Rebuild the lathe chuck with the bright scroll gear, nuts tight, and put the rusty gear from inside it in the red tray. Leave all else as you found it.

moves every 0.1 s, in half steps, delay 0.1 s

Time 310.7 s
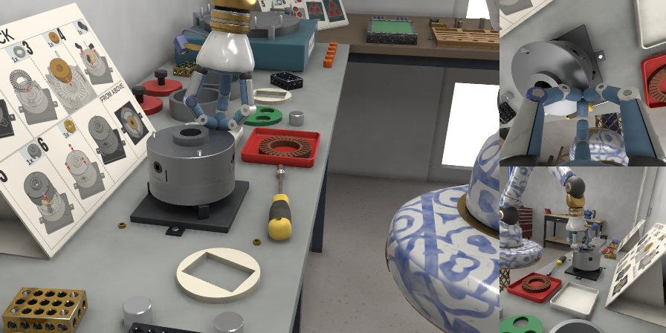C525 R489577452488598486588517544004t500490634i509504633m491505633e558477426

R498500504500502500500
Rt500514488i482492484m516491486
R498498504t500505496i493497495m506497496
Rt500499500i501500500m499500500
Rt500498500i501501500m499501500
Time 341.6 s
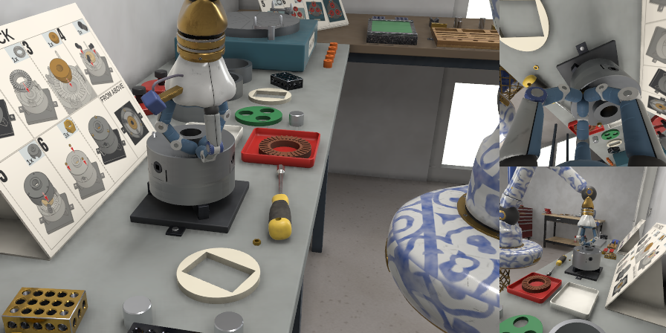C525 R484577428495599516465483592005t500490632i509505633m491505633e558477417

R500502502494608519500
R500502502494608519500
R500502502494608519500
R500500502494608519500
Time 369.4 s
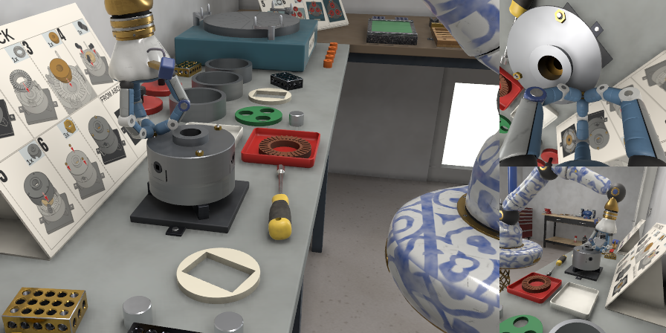C525 R465577445512599498401512503005t500489633i509506632m491505633e534495429

R500502500514610497500i496496498
R500502500514610497500
R500502500514610497500m506498496
R500502500514612499500t500505497i496495497m507497495
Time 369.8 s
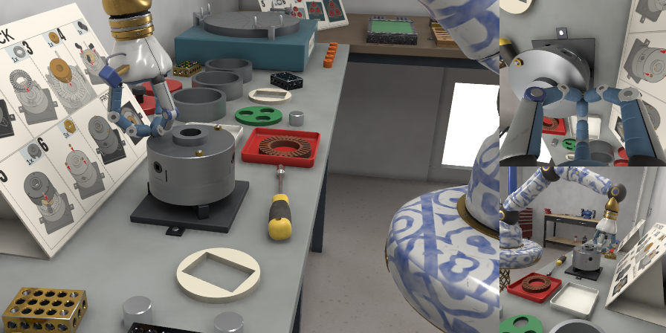C525 R465577445513599498436510576005t500489633i508506632m491504633e533496424

R500504500514612499500
R498504500514610497500t500506496i494494496m508496494
R498502500514610497500
R498502500514610497500
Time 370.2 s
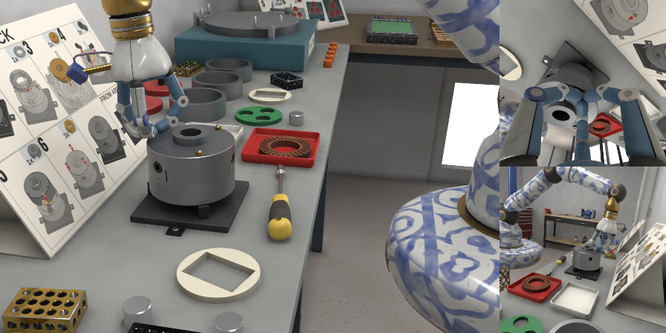C525 R466577445513599497513501599005t500489632i508506632m491505633e531497420

R498502500514610497500
R498502500514612497500
R498502500514604499500
R498502500510564499500
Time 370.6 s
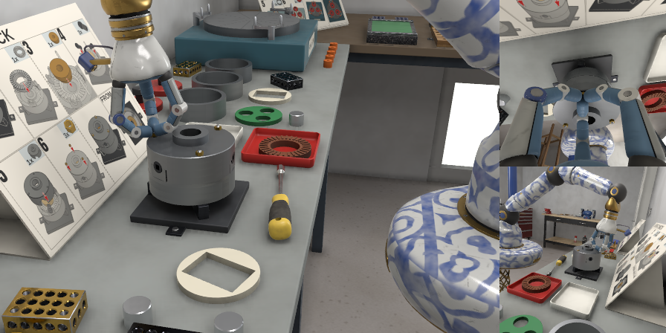C525 R466577445514599496582491557005t500490632i508506633m491505633e530498416

hold
R498502502502506500500
hold
hold
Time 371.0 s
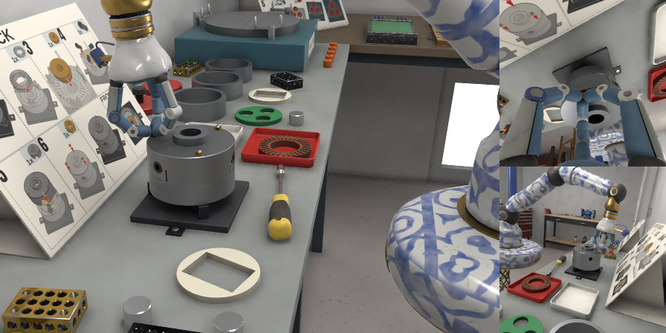C525 R466577445513599497591489541005t500490632i508506633m491505633e529499414

R498502500498494500500t500504498i496495497m507497495
R498500500496480500500t500501499i499498499m502499498
R498500502494446501500t500499500i501500500m499500500
R498498502490412501500t500498500i501501500m499501500
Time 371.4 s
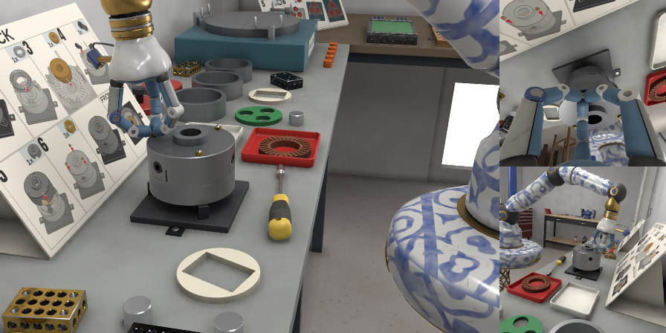C525 R465577445514599497584490553005t500490632i508506633m491505633e529499414

R500498500486398501500t500497500i502501500m498501500
R500500500484394504500t500497500i503502500m498502500
R500500500486394503500t500497500i504502500m497502500
R500498500486394503500
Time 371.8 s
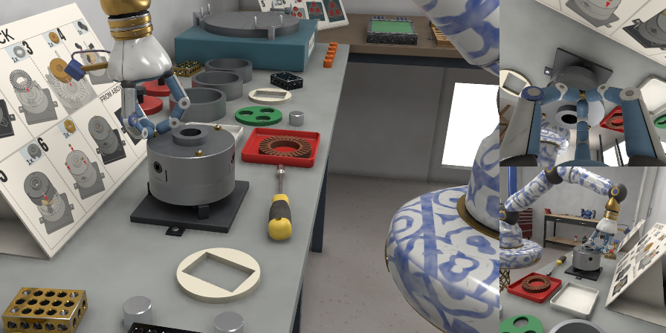C525 R465577445514599497523500597011t500486632i510507633m488506633e531497419

R500500500486394501500i502500500
R500500500486394501500
R500500500486396503500
R500498500486396503500
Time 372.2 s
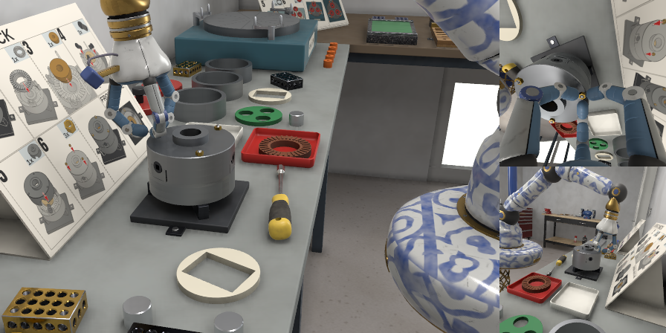C525 R465577445514599498444510583014t500485632i513508633m487508633e532496423

R500498500486394501500
R500500500486394501500
R500500500484394504500
R502500500484394504500
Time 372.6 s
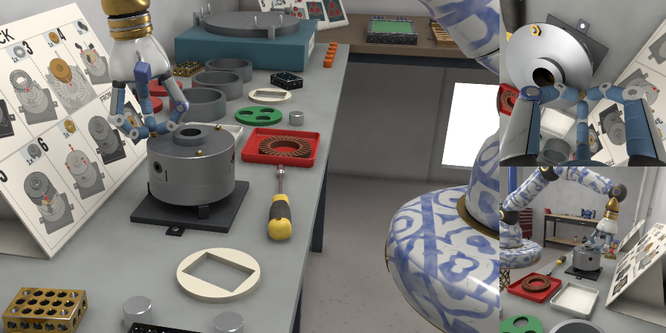C525 R465577445513599498402514515014t500485632i513508633m487508633e533496428

R502500500486394503500e503498512
R500500500486394503500
R500500498486394501500
R500502500488396503500t500502501i498498500m503498500
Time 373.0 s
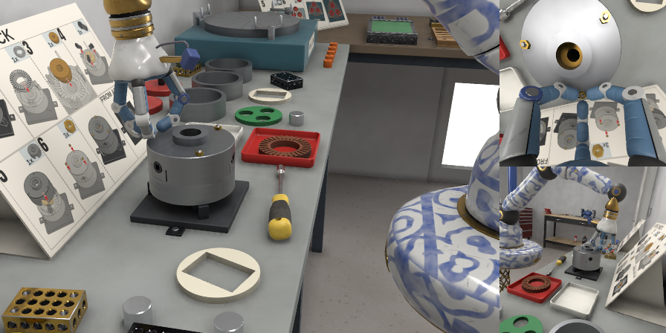C525 R465577445513599497423508437014t500485632i513508633m487508633e534495431

R500502500486396503500t500505501i496497500m505497500
R502502500486402503500t500505500
R500502500492440503500t500505500i495498500m505497500
R500502500500486500500t500500499i499499499m501500499
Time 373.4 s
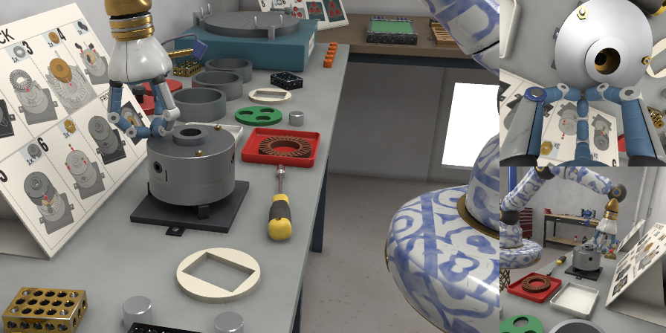C525 R465577445513599497485499401007t500489633i510506633m490505633e535496436

R500502500506542497500t500502498i497498497m504498497
R500504500512588497500t500503497i495497496m505497495
R500502500514608497500m505497496
R500502500514610497500
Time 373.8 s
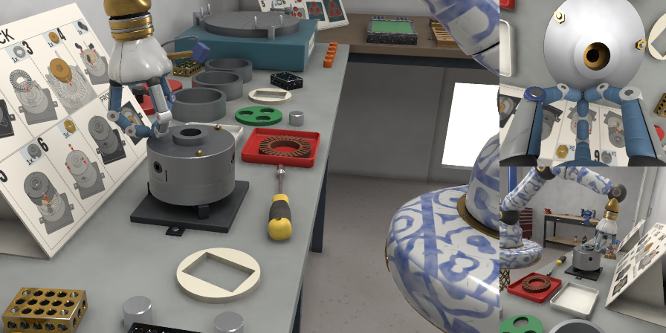C525 R465577445513599498448505415006t500489632i510505632m491505633e535496434

R500502500514610497500t500504498m506497496
R500502500516610494500t500505497
R500502500516610494500i494496496m507497495
R498502500516610496500i493496496m508496494
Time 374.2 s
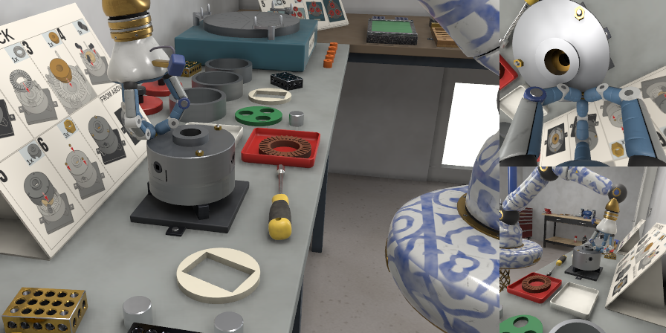C525 R465577445514599498403514482006t500489632i509506632m491505633e533496430

R498502500516610496500
R500502500516610496500
R500502500516610496500
R500502500516610496500t500505497i495495497
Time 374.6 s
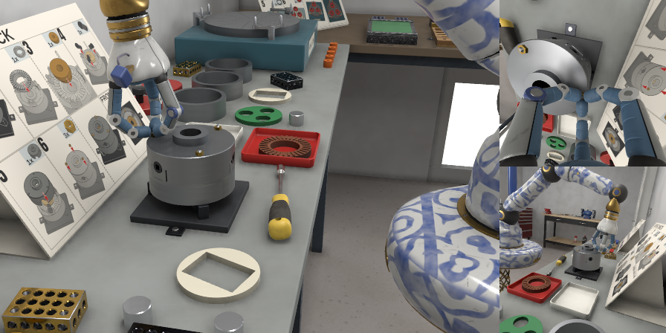C525 R465577445515599497422514561005t500489632i508506632m491504633e532497425

R500502500516608496500
R500502500516608496500
R500502500516610496500
R500502500518610496500
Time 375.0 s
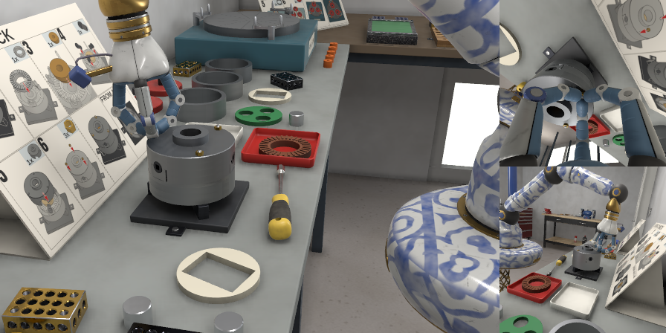C525 R465577445516599496493505600005t500489632i508506632m491504633e530498421

R498502500518610496500
R498502500518610496500
R498502500518610496500
R498502500516602496500i496494496
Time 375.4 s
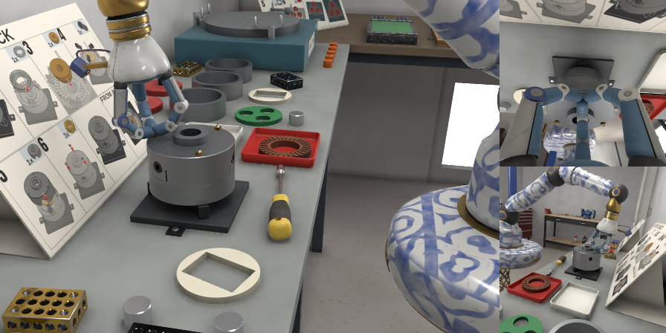C525 R466577445516599496569491572005t500490632i508506632m491505633e529499417

R498502500510562499500
R498502502504522500500
hold
hold
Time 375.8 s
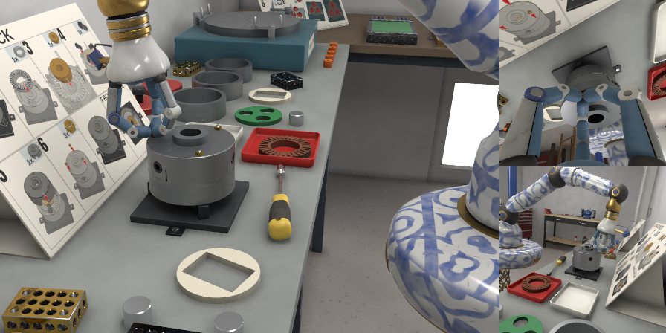C525 R466577445516599496590487541005t500490632i509505632m491505633e528500414

R498502500500492500500t500503498i497496496m506497495
R498500500498478502500t500501499i499499499m502499498
R498500500492446503500t500499500i501500500m499500500
R498498500486412501500t500498500i501501500m499501500
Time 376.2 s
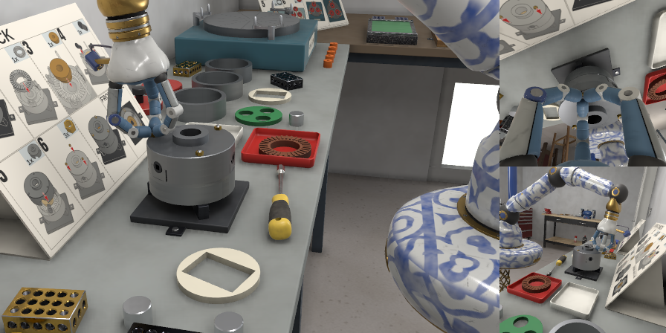C525 R465577445516599497580489559005t500490632i509505632m490505633e528500415

R500498502484398502500t500497500i502501500m498501500
R500498500484396504500t500497500i503502500m498502500
R500498500482394504500i503502500m497502500
R500500500482394504500t500498501i503501501
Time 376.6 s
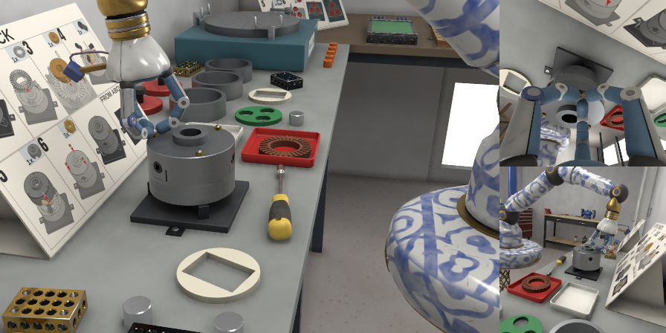C525 R465577445516599497523499597011t500487632i511507632m488506633e529499418

R500500500484396504500
R500500500484396504500
R500500500484394502500
R500500500484394502500
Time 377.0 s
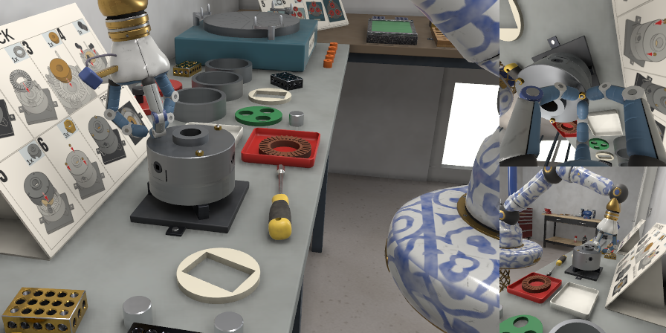C525 R465577445516599497445511583014t500485633i513507633m486508633e531497423

R500500500482394504500
R500500500482396504500
R500498500484396504500
R500498500484394504500
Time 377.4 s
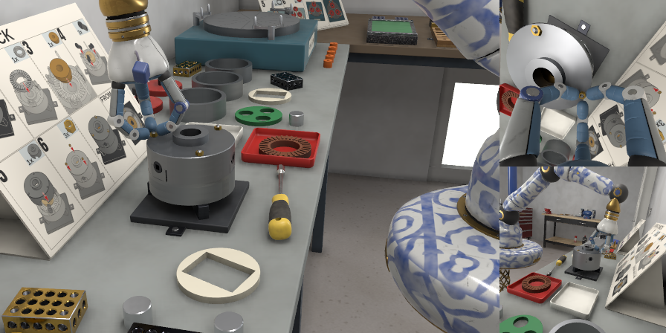C525 R465577445516599497402516515014t500485633i513507633m486508633e532497428

R502500500484394502500
R502500500484396502500
R500500500484396504500
R500500500482394504500t500503500i497499500m503499500
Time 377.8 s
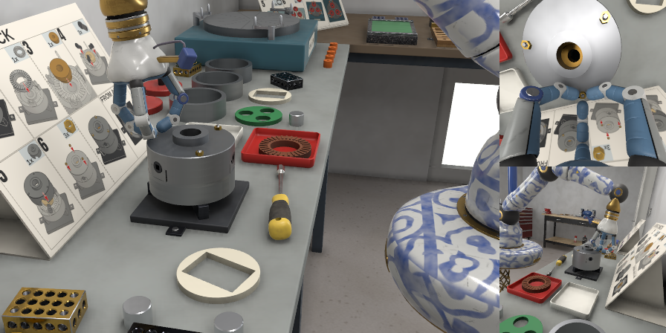C525 R465577445516599497422511438014t500485633i513507633m486508633e533497432

R500502500482394504500t500505500i495498500m505497500
R500504500484402504500t500505500
R502504500492440503500t500505500i496497500m505497500
R500502500498488500500t500500499i500499500m505497500
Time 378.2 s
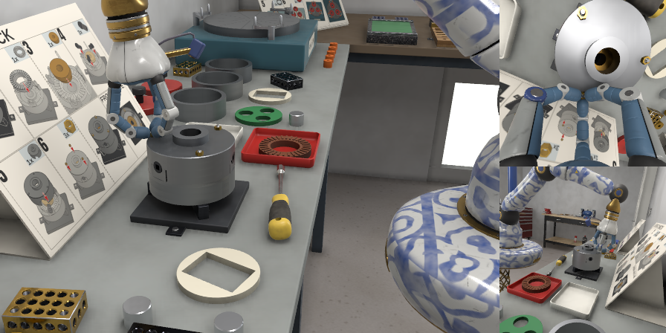C525 R465577445515599497488499401006t500490633i509507633m491505633e534497437

R500504500506544497500t500501498i498497498m503499497
R500504500514588497500t500504497i495496496m505497495
R500504500518606496500t500504498
R500502500518610494500i495497497
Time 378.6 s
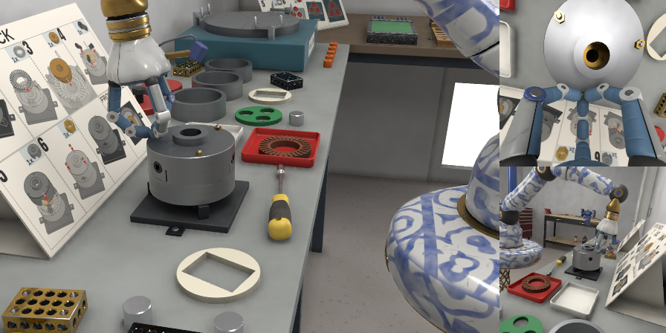C525 R465577445515599497448506415006t500489633i510506632m491505633e533497436

R500502500518610494500i494497497
R500502500518610496500t500505497i494496496m506497495
R500502500518608496500t500506496m507496494
R500502500518608496500
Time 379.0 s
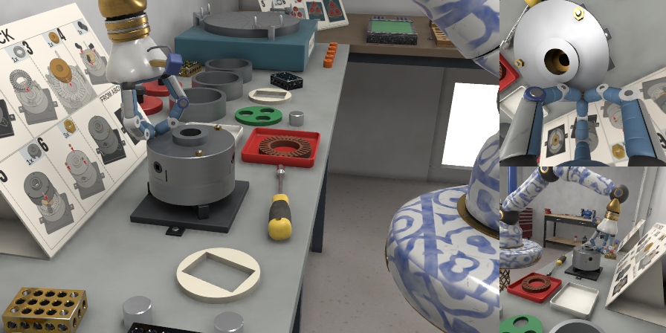C525 R465577445516599497403516482006t500489633i509506632m491505633e532497431

R500502500518610496500
R500502500518610496500
R500502500518608496500
R500502500518608496500
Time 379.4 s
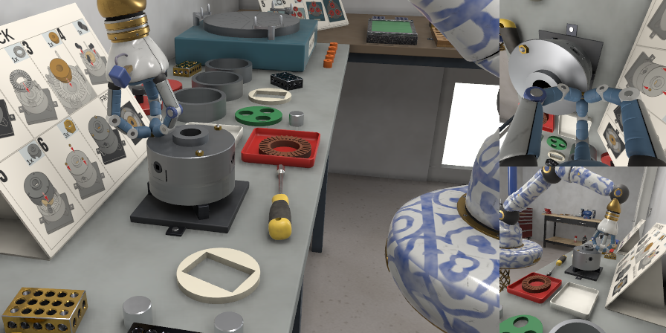C525 R465577445517598497423516561005t500489632i508506631m491504633e531498426

R500502500518610496500
R500502500520610496500
R498502500520608496500e489510471
R498502500518608496500
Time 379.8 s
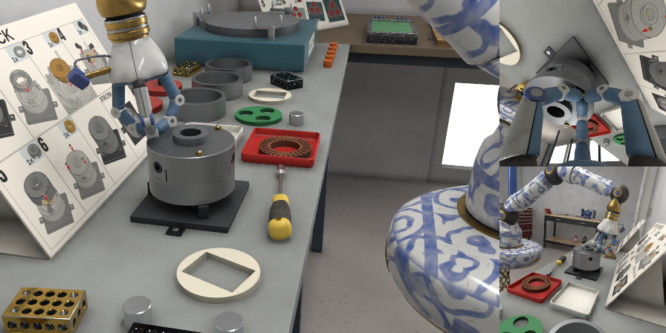C525 R466577445518598496493505600005t500489632i508506632m491504633e529499422

R498502500520610496500
R498502502520610496500i496494497m508496494
R498502502520608496500
R498502502518600496500
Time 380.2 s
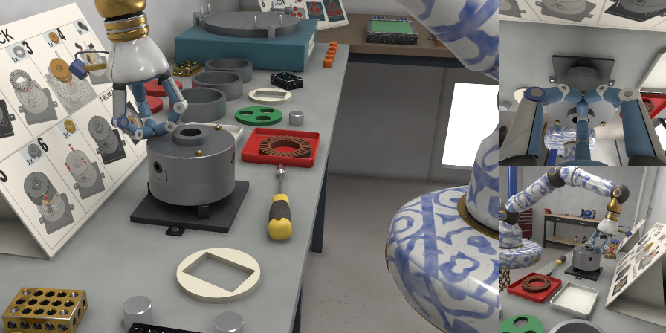C525 R466577445518598496569491572005t500490632i508506632m491505633e528501417

R498502502512562499500
R498502502504522500500
hold
hold
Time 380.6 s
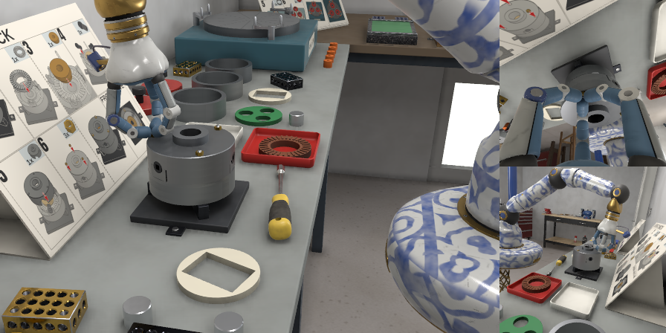C525 R465577445518598496590485541005t500490632i509506632m491505633e527502414

R498500502500494502500t500502499i497497498m505498497
R498500502498480502500t500499500i499500500m501500500
R498498502490444501500i501501500m499501500
R498498500484408502500t500498500i502501500m498501500
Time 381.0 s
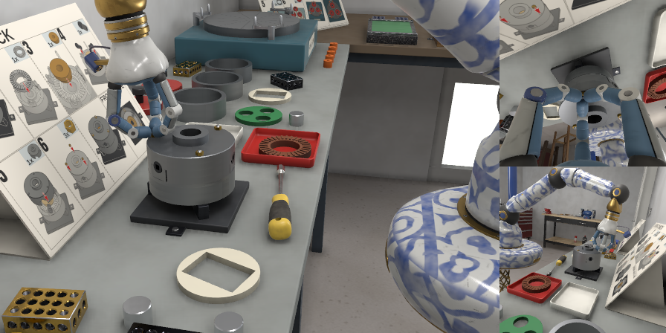C525 R465577445518598496584487553005t500490632i508506632m490505633e527501415

R500498500482392504500t500497500i503501500m498501500
R500498500480390504500t500497500i503502500m498502499
R500500500480390504500i503501500m497502499
R500500500480390504500t500498501m498502500
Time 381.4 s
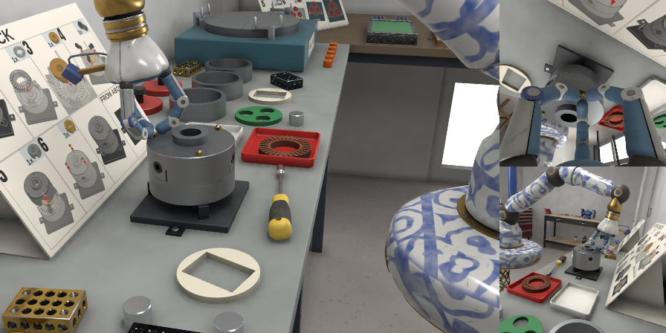C525 R465577445518598496519500598011t500486632i511508632m488506633e528500419

R500498500480390504500m499501500
R500500500480390504500
R500500500480390504500
R500500500480392504500
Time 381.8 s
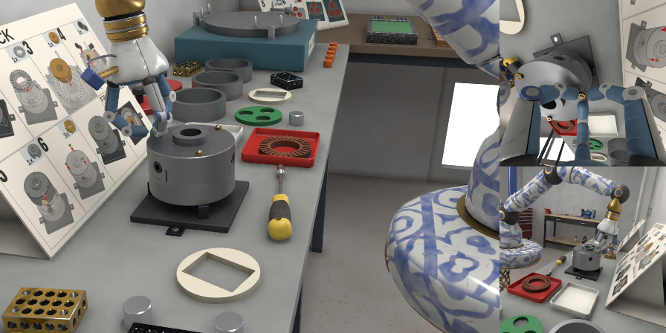C525 R465577445518598497439514578014t500485633i513508632m487508633e530499424

R500500500482392504500
R502500500482390504500
R502498500480390504500
R500500500480390504500
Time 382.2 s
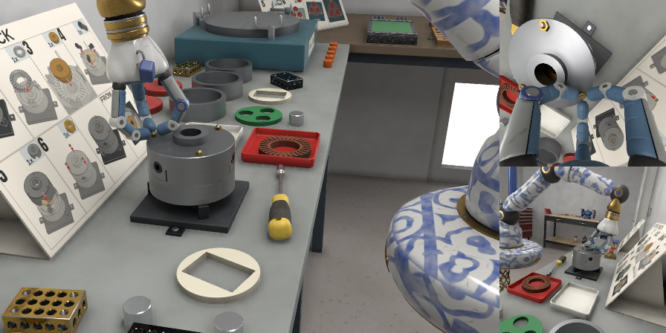C525 R465577445517598497402517504014t500485633i513508632m487508633e531498428

R500500500480390504500
R500500498482390504500
R500500500482390504500
R500500500480390504500
